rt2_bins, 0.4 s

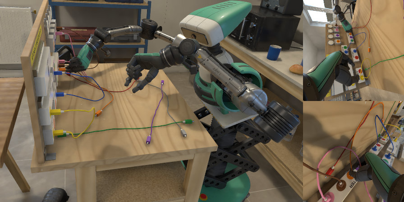R 757 -160 59, 87 -19 -45, -1 91 -41, 0, tips 16 40 124, 16 54 126, 7 45 63, -10 42 56, -22 42 50. L 550 267 180, 66 25 -71, -35 94 0, 18, tips 15 -23 124, 15 -70 125, 6 -43 74, -10 -40 66, -21 -39 59. Base. Camera 715 1016 569, -26 -83 -50, -96 25 9

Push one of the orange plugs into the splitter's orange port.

0 133 128 127 128 128 128 255 128 128 128 128 128 128 128 128 128 128 128 128 128 128 128 128 128 128 128 128 128 207 128 128 128 128 128 128 128 128 128 128 128 128 128 128 128 128 128 128
